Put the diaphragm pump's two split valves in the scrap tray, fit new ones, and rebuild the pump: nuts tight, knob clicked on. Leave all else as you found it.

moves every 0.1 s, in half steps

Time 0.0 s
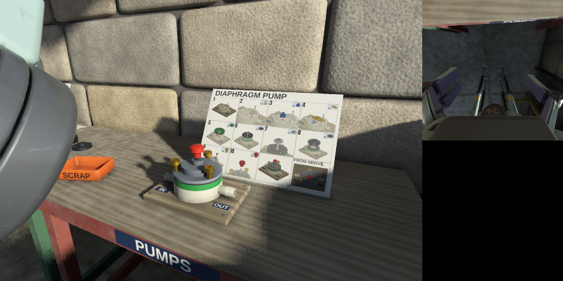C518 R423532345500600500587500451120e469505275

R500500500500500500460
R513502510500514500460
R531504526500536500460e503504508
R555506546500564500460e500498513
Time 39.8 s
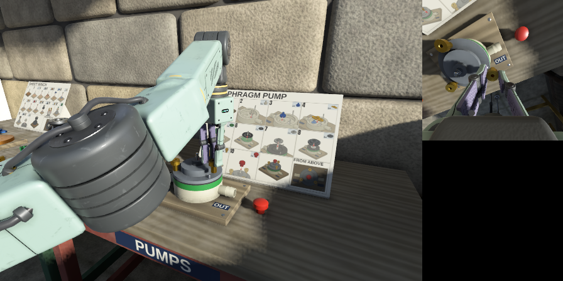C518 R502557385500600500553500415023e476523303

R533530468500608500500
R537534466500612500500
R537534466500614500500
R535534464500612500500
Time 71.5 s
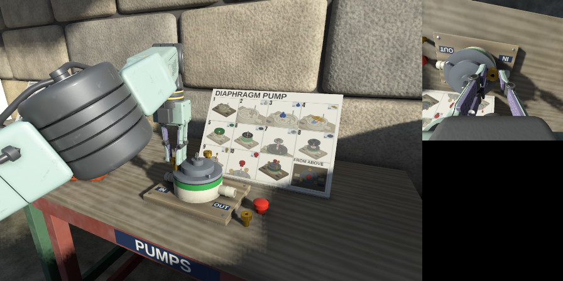C518 R475561400500600500405500530023e470514311

R500500500500448500500
R500500500500412500500
R500500500500394500500
R500500500500388500500
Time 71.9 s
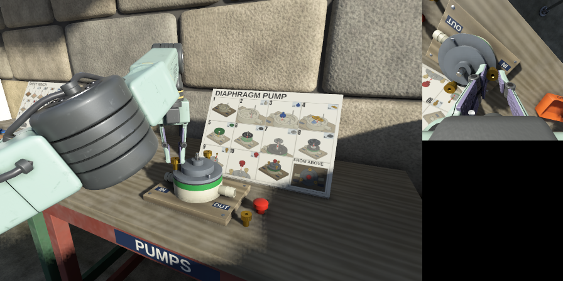C518 R475561400500600500405500469023e471517312

R500500500500386500500
R502500499500388500500
R502500499500384500500
R500500500500388500500
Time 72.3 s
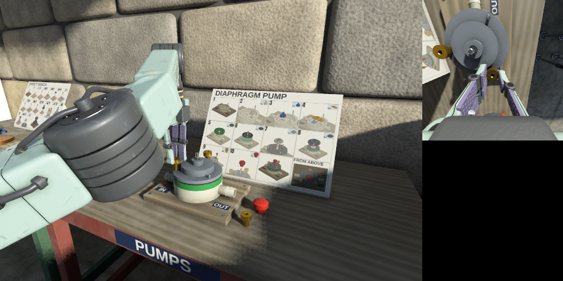C518 R475561400500600500457500410023e472521312

R501500502500386500500
R501500502500386500500
R501500502500388500500
R501498502500386500500
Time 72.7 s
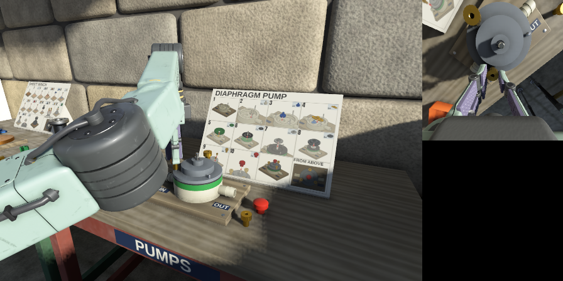C518 R475561400500600500536500407023e473525313

R500498500500388500500e501506502
R500498500500386500500e498490494
R500498500500388500500
R500496500500394500500
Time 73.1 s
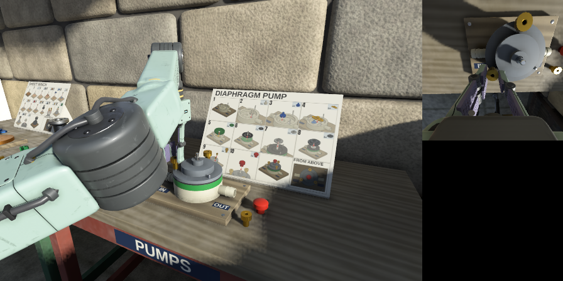C518 R475560400500600500592500461023e473524313

R500498500501430502500
hold
R500500500500496500500
hold
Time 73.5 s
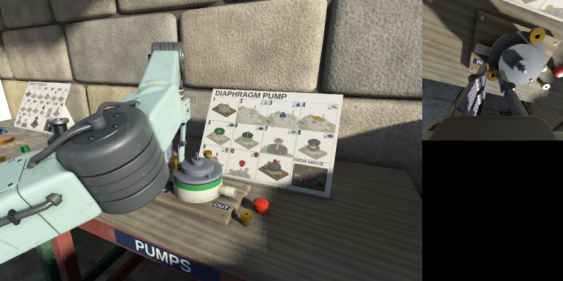C518 R475560400500600500598500482023e474526314

R500498500
R500486500
R500476500500502500500
R498476501500518500500
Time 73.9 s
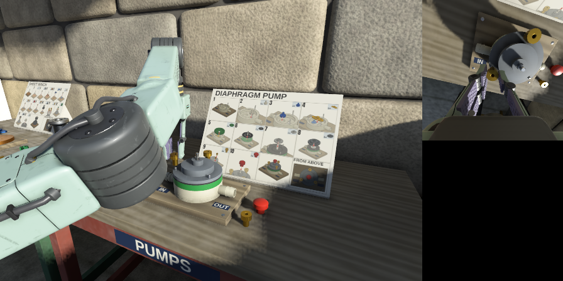C518 R475557400500600500598500480023e473524314

R497484502500534500500
R492492503500544500500
R487498506500552500500
R479506509500570500500
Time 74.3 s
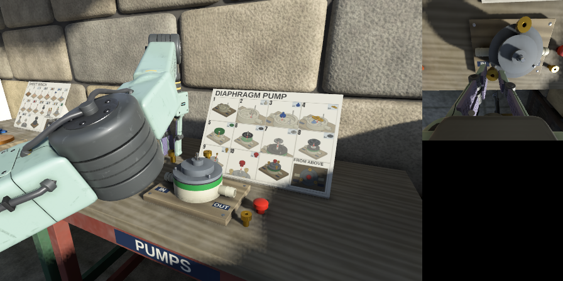C518 R473556401500600500586500448023e472522315

R473512514500592500500
R465520517500606500500
R459528520500612500500e489486509
R456534522500618500500
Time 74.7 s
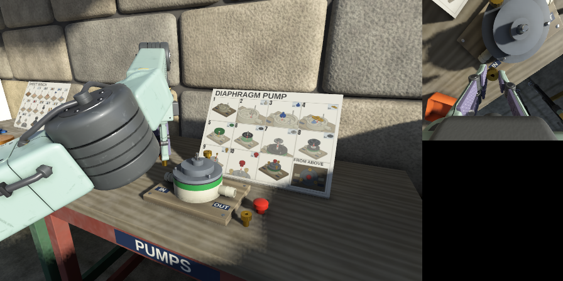C518 R466561405500600499526499404023e470520317

R456534522501616502500
R456534522501618502500
R455536521500620500500
R459536520500620500500
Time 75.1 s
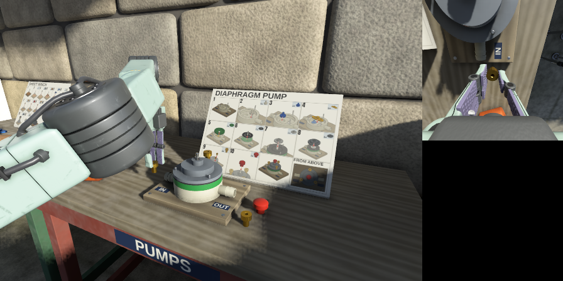C518 R456568409500600499446499416023e468518320

R462538517502616499500e497510518
R468540515502614499500e500516516
R473540514501610502500
R483536508501592502500e502514509
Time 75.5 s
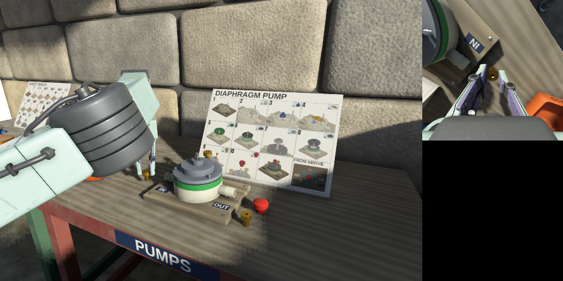C518 R450576412500600500402500481023e467520323

R492530503500570500500e508526507
R498522501500538500500
R498516501500514500500
R500514500
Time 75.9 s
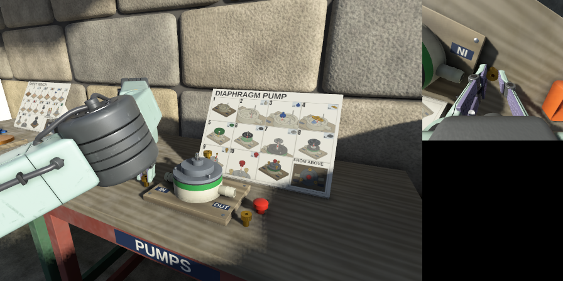C518 R450581413500600500400500505023e468523324

R500512500
R500508500
hold
hold
R500502500500500500513
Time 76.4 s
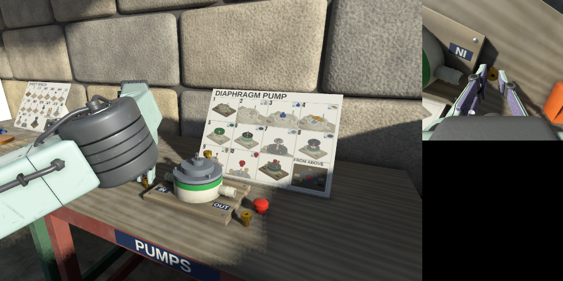C518 R450582413500600500400500504023e468524324

hold
hold
hold
hold
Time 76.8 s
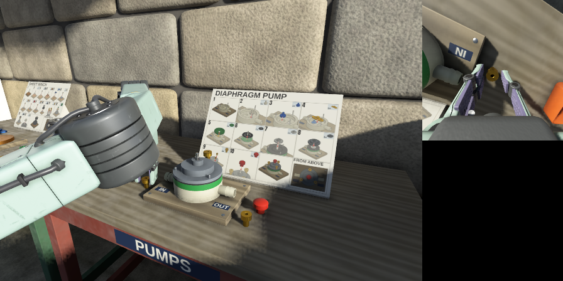C518 R450582413500600500400500504036e468524324

hold
R500494500
R500482500
R504468499500520500500
R511456501500556500500
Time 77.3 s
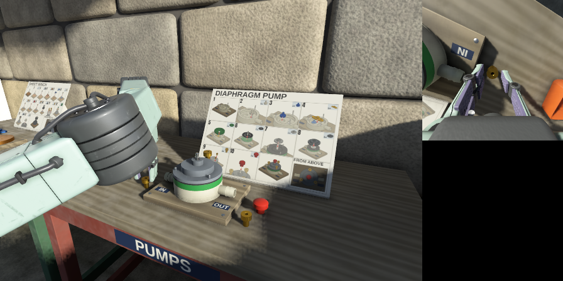C518 R450579413500600500400500509036e468522324

R523452500500586500500
R537450501500604500500e494486499
R550454501500612500500e497494500
R557462504500610500500
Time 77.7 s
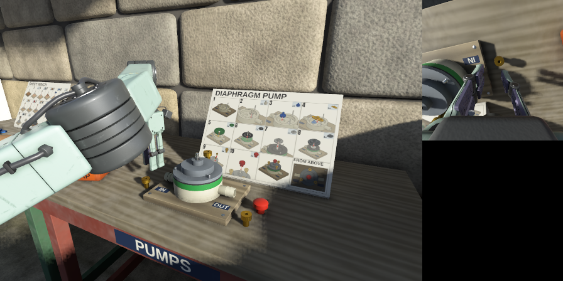C518 R457569413500600500429500570036e466518324

R562464504500612500500
R564466503500610500500
R567470503500610500500
R568472502500608500500
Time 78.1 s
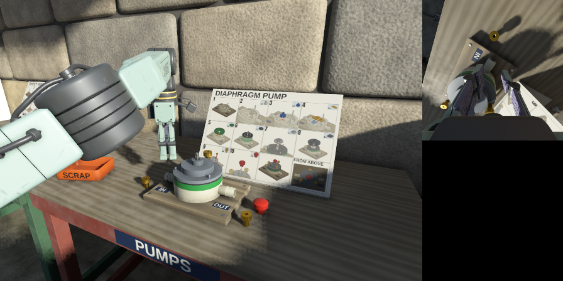C518 R470562413500600500501500600036e464514324

R571474502500612500500
R571478502499612498500
R569482504499610498500
R568486505499610498500
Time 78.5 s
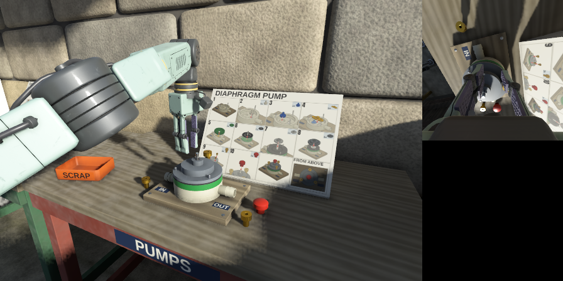C518 R485557414499600500572501570036e460513329

R564492503502606499500
R548500503502592499500
R536508500499576498500
R521514501499556498500
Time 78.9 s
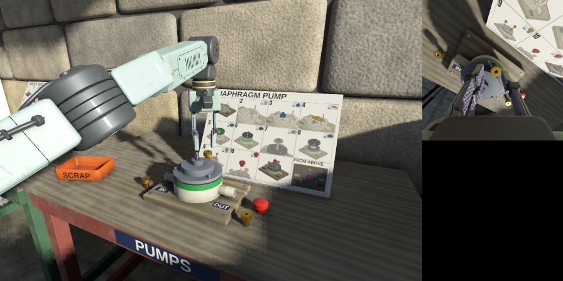C518 R495556414499600500600501509036e458516335

R511518501499538498500
R503518500500518500500
R500518500
R500518500
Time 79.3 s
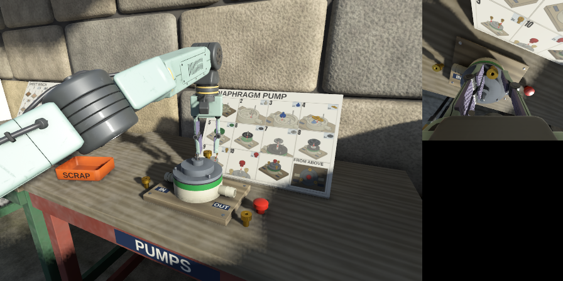C518 R497560414500600500600500491036e459517335

R500512500
hold
R500500500
hold
hold
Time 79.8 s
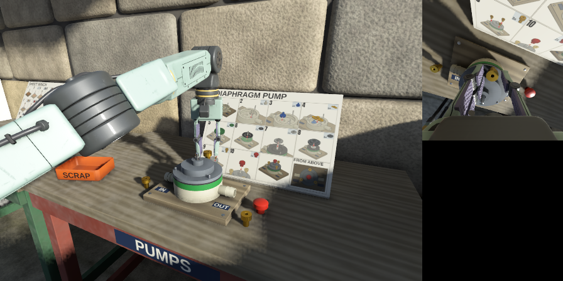C518 R497562414500600500600500492036e459517334

R500500500500496500476
R500500500500492500500
R500500500500490500500
R500500500500490500500
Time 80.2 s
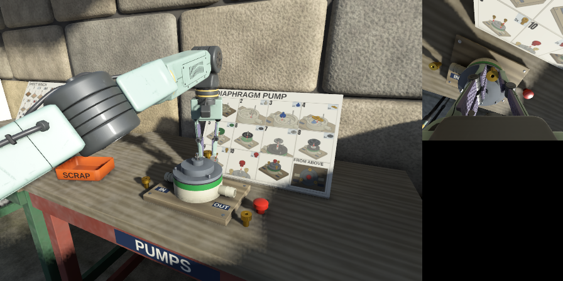C518 R497562414500600500600500497023e459517334

R500500500500490500500
R500500500500484500500
R500500500500446500500
R500500500500402500500
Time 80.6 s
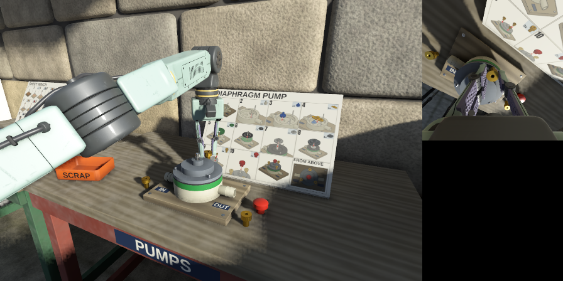C518 R497562414500600500597500525023e459518334

R502500499502380499500
R502500499502378499500
R502500499500378500500
R501500502500374500500
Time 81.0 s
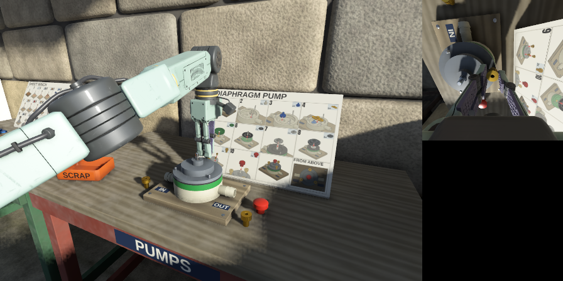C518 R497562414500600500543500590023e460519333

R501500502500374500500
R501500502500376500500
R501500502500374500500
R503500500502378499500
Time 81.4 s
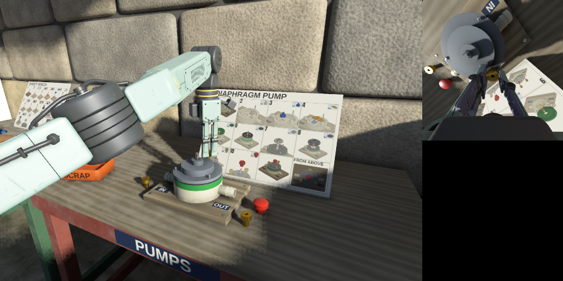C518 R497562414500600500457500590023e461521334

R503500500502378499500
R501500502500376500500
R501500502500376500500
R501500502500374500500
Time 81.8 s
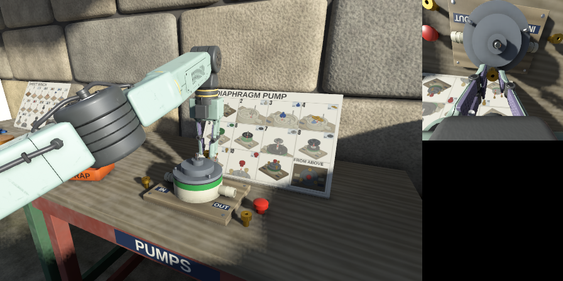C518 R497562414500600500403500524023e461522334

R501500502500376500500
R501500502501374502500
R501500502501378502500
R501500502500378500500
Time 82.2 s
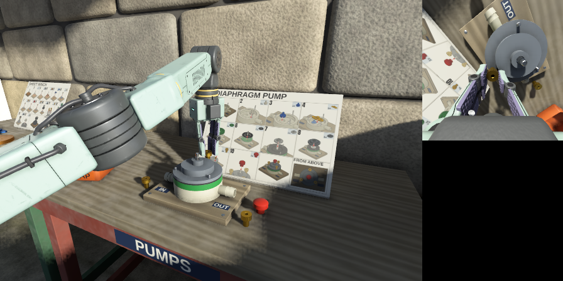C518 R497562414500600500420500440023e462523334

R500500500500374500500
R500500500500374500500
R500500500500376500500
R500500500500378500500
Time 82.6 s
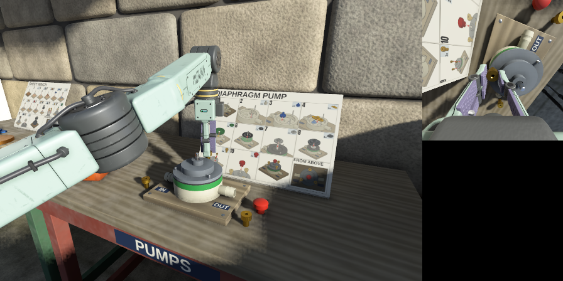C518 R497562414500600500496500400023e462524334

R500500500500376500500
R500500500500376500500
R500500500500376500500
R500500500500382500500
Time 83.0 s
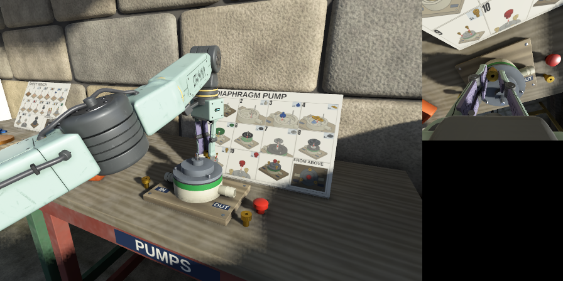C518 R497562414500600500575500434023e463524334

R500500500500426500500
R500500500500470500500
hold
hold
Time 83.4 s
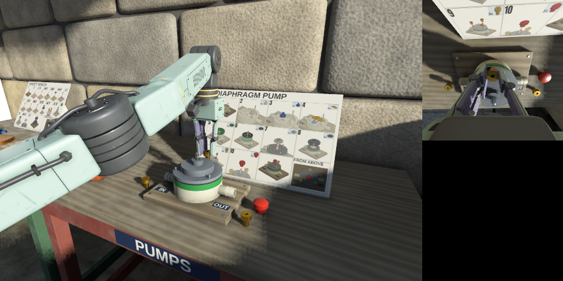C518 R497562414500600500588500452023e463525334

R502500499500504500510
R502500499500516500500
R500500500500556500500
R498500501500598500500
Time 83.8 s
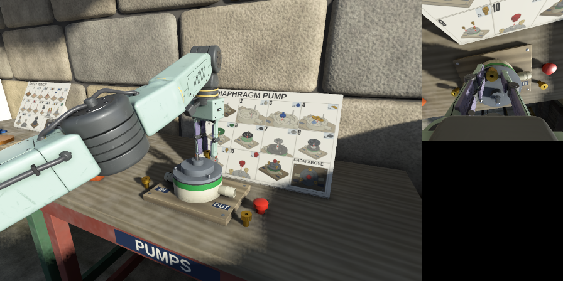C518 R497562414500600500572500430033e463525334

R498500501500620500500
R500500500500624500500
R500500500500626500500
R500500500500624500500
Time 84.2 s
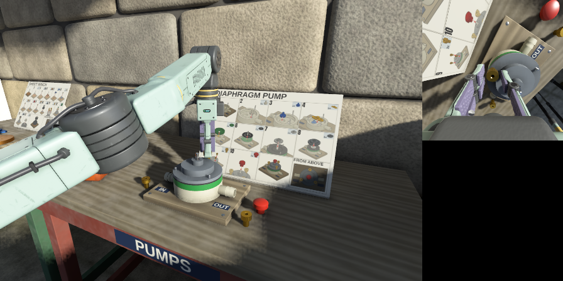C518 R497562414500600500491500400033e462524334

R500498500500624500500
R500498500500624500500
R500500500500626500500
R500500500500628500500
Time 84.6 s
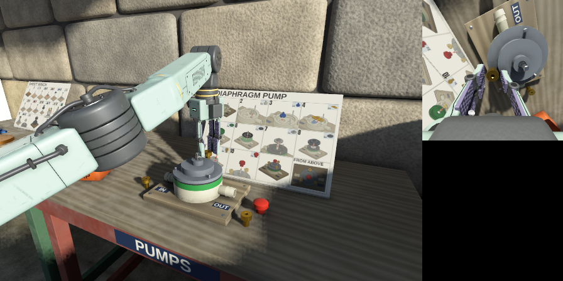C518 R497562414500600499417500445033e462523334

R500500500502626499500
R500500500502626499500
R500500500500626500500e496490498
R500500500500624500500
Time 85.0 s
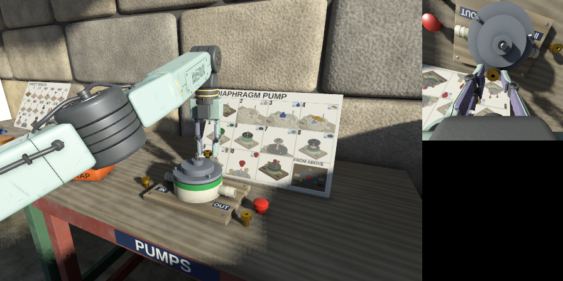C518 R497561414500600500405500531033e462522334

R500500500500624500500
R500500500500626500500
R500500500500628500500
R500500500500626500500
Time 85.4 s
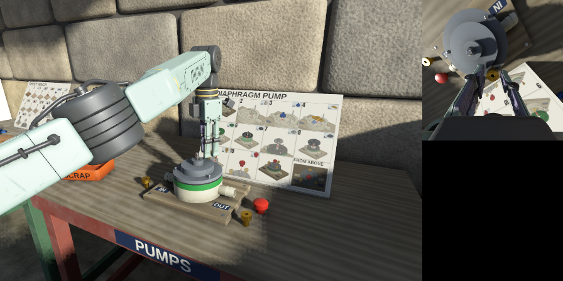C518 R497561414500600500464500593033e461521334

R500500500500624500500
R501500502500626500500
R500500500500628500500
R500500500500628500500
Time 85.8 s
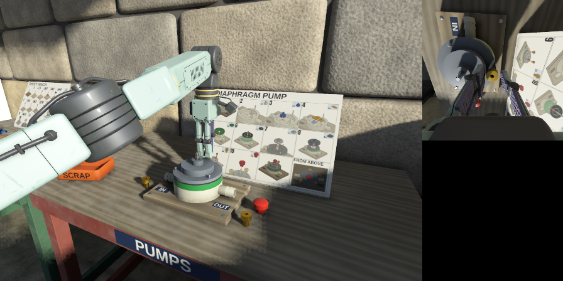C518 R497562414500600500551500586033e460520334

R502500499500626500500
R500500500500628500500
R500500500500624500500
R500500500500616500500
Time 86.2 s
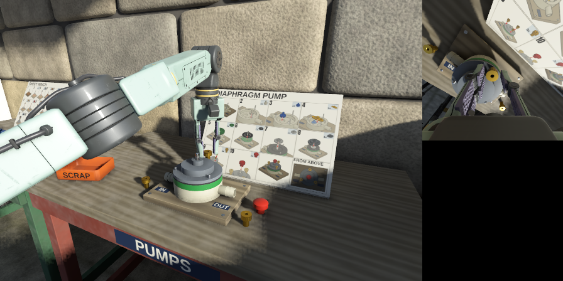C518 R497562414500600500599500514033e460518334

R500500500500576500500
R500500500500532500500
hold
hold
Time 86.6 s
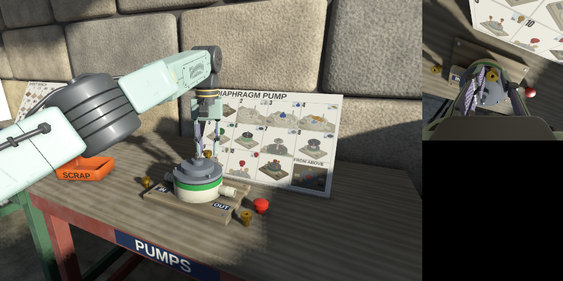C518 R497562414500600500600500490033e460518334

R500500500500494500484
R500500500500492500500
R500500500500490500500
R500500500500482500500
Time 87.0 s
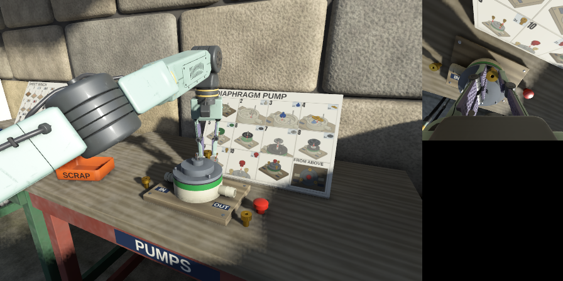C518 R497562414500600500600500496023e460518334

R500500500500444500500
R500500500500402500500
R500500500500380500500
R500498500500374500500
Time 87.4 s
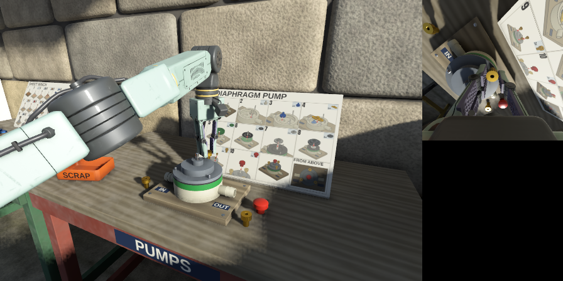C518 R497562414500600500580500561023e460519334

R502498499500376500500
R502498499500376500500
R502498499500376500500
R502498499500374500500
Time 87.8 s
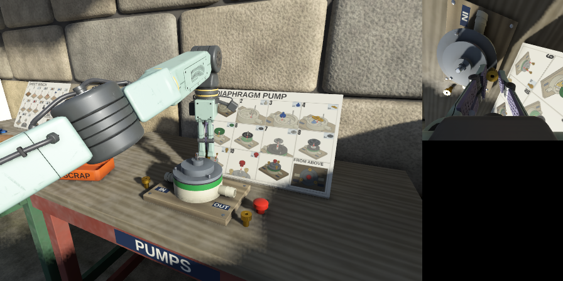C518 R496561414499600500503500600023e461520334

R502498499502374499500
R502498499502374499500
R502498499500372500500
R503498500500374500500
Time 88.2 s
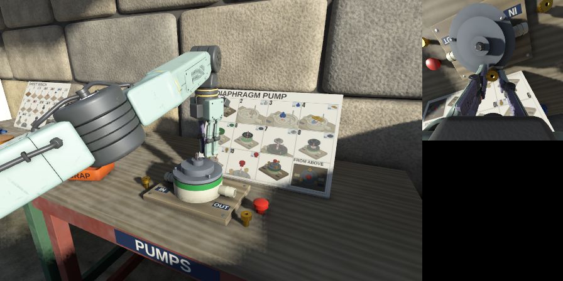C518 R496561414500600499424500565023e461521334

R503498500500374500500
R503498500502374499500
R503498500503374500500
R503498500503372500500
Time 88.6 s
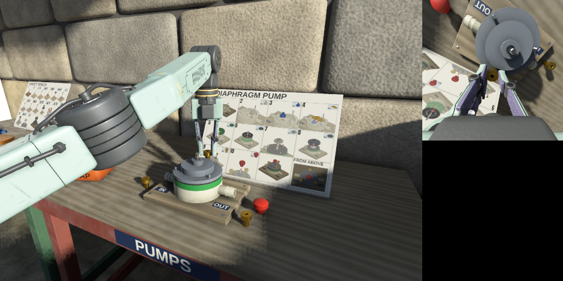C518 R496561414500600500402500481023e462522334

R503498500500376500500
R501498502500374500500
R501498502500376500500
R501498502502374499500
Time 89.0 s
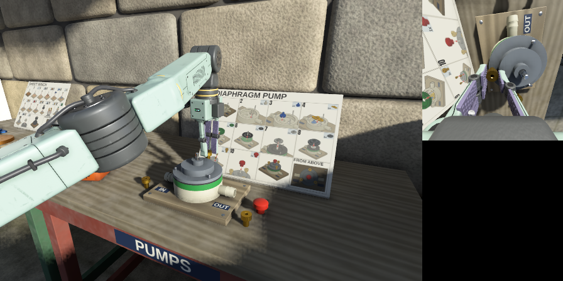C518 R497561414500600500454500411023e462523334

R501498502500376500500
R501498502500376500500
R501498502500374500500
R501498502500376500500
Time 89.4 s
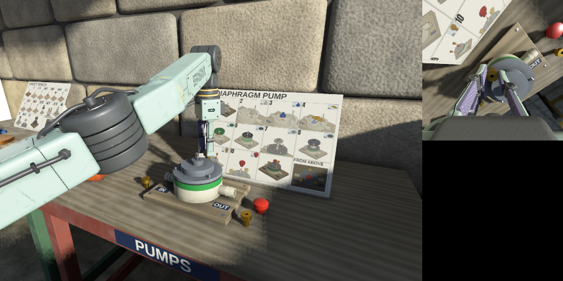C518 R497561414500600500540500408023e462524334

R501498502501374502500
R500498500501382502500
R500498500500422500500
hold
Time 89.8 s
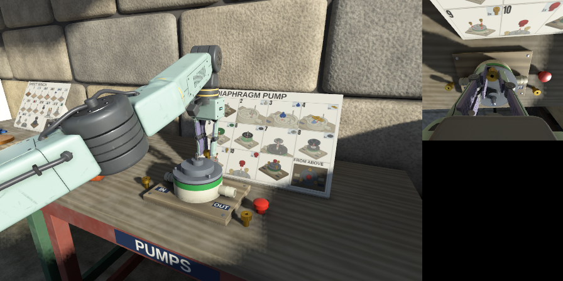C518 R497561414500600500588500453023e462525335

hold
R500498500500500500500
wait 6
R500496500
hold
hold
R500496500500504500510
R500496500500516500500
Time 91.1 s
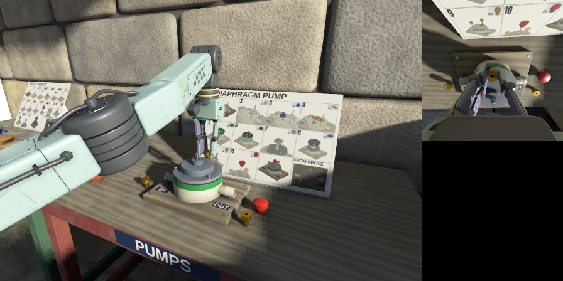C518 R497561414500600500587500452025e462525335

R500496500500556500500
R500502500500598500500
R500502500500618500500
R500500500500624500500
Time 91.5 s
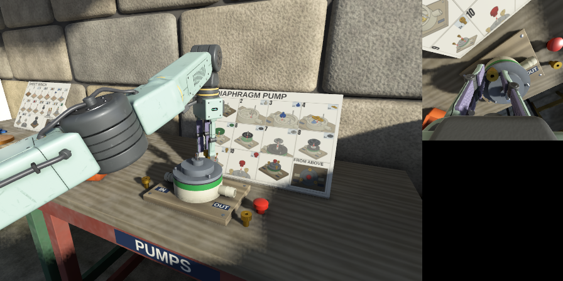C518 R497561414500600500537500407033e462524335

R500500500500626500500
R500502500500626500500
R500500500500626500500
R500500500500626500500
